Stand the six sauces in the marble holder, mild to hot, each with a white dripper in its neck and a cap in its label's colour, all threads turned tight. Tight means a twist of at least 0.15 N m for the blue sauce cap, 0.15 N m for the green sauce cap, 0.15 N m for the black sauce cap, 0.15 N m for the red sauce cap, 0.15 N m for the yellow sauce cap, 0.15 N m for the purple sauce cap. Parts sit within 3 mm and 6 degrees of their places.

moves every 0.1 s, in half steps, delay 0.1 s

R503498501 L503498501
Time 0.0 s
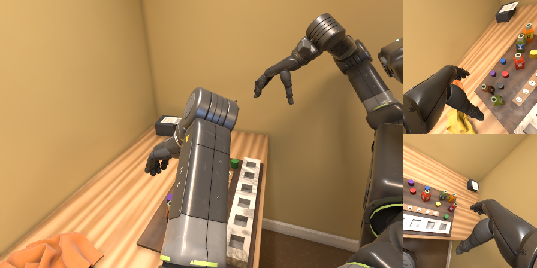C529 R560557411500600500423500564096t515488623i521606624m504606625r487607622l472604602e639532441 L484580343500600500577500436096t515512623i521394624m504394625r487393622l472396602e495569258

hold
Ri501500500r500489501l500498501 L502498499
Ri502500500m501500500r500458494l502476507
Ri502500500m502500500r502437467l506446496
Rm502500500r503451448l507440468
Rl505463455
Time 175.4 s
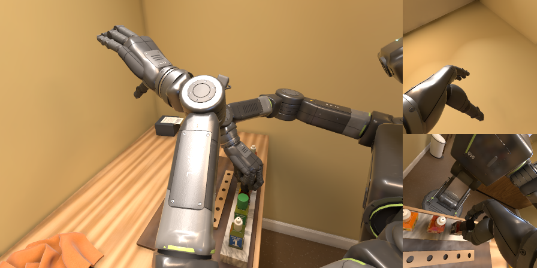C529 R532607365500600501577501436024t515525624i524564626m506565625r490540566l478539560e576565416 L459520363428534560526594478096t515512623i521394624m504394625r487393622l472396602e493571263

R501500502500552500500t501512498i498495498m500495498r500501498l501501498e526494536
R504500502500592500500t501517496i498494497m500493497r500500497
R504498502498610501500t501513497i499495498m500494498l501501497e571486579
R504498502498614501500t502514497i499493498m500493498r500500497
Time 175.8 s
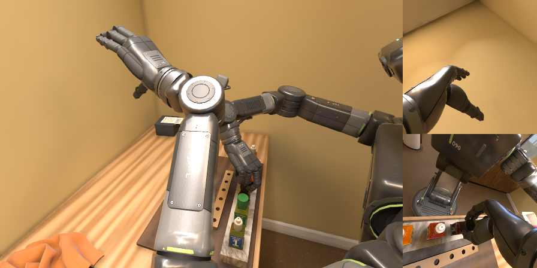C529 R532607365500600502551501414022t515526624i524563625m506565625r490540564l479540558e581564423 L459520363428534560526594478096t515512623i521394624m504394625r487393622l472396602e493571263

R503498501500616500500t502516496i499492498m500491497r500500497l500500498e578458560
R502498499498614501500t502518495i499491497m500490496r500500497l500500498
R502498499499606503500t502520494i498490497m499489496r500500497l500500498e566424523
R504498500499596503500l500501498
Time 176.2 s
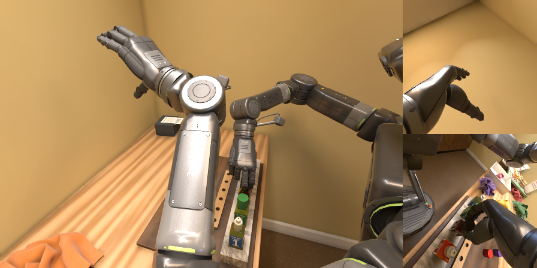C529 R532607366501600502482502402021t515527624i524563625m506565625r490540561l479540556e596556436 L459520363428534560526594478096t515512623i521394624m504394625r487393622l472396602e494571263

R504498500498586501500r500501497l500501498e536392471
R504498500498576501500l500501498e527378444
R503498498498570501500t502517495i499492497m500491496r500501498l500501498
R504498500500568500500t502513496i499494498m501493497l500501498e511378395
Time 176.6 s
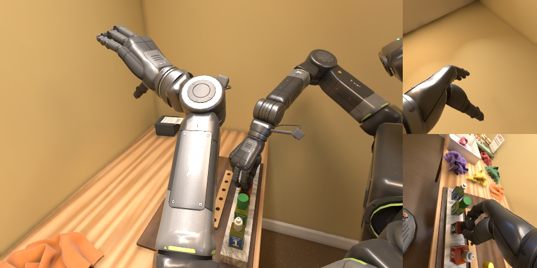C529 R532607365501600500421501439021t515527624i523562625m505564625r490541558l478541553e605534431 L459520363428534560526594478096t515512623i521394624m504394625r487393622l472396602e494571263

R503498501500568500500r500501499e503404397
R503498501500568500500e494450431
R503498501500568500500t502515496r500502499e482492471
R503498501500574500500e469516491
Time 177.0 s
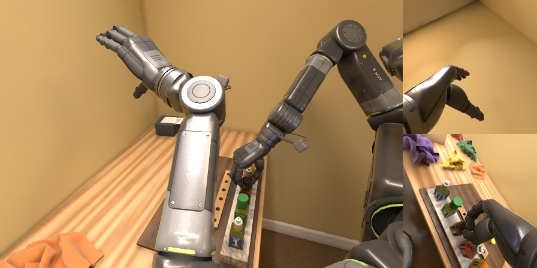C529 R532608365501600500401501483022t515526624i524562625m507564625r490542556l478542551e606516413 L459520362428534560526594478096t515512623i521394624m504394625r487393622l472396602e494571263

R502498499500586500500e453526488
R503498498501584502500t502517496i499492498m499491497
R503498498501572502500t502519494i499491497m499490496
R503498498500562500500t504520494m499489496e465502458
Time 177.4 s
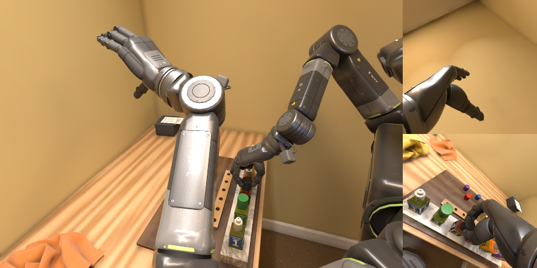C529 R532608365500600499408501539021t514527624i524562625m506565625r490543556l478542551e599519409 L459520363428534560527594478096t515512623i521394624m504394625r487393622l472396602e493571264

R502498499500558500500e459522478
R503500501500558500500t507520494e454536490
R503500501500558500500e455540495
R504498500499544498500t510520494m500488495e465534496
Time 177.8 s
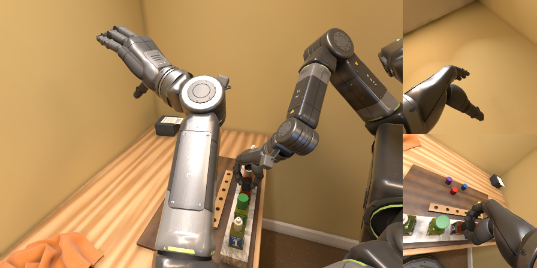C529 R532608365500600499432500574020t510527623i524561625m506565625r490543556l478542551e591522403 L459520363428534560526594478096t515512623i521394624m504394625r487393622l472396602e493571264

R504498500
R504498500500506500500t512520494
hold
Rt514520494m498487494
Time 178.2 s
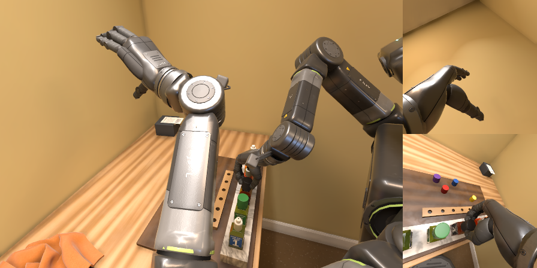C529 R532608365500600499448501585020t509528623i525561624m507566625r490543556l478542551e587526403 L459520363428534560526594478096t515512623i521394624m504394625r487393622l472396602e493571264

Rt510514496i498495498m499490496
R503498501t503504499i499498499m500497499e493510504
Rt499500500i500501500m501501500e492516510
Rt499499500i500501500m500501500
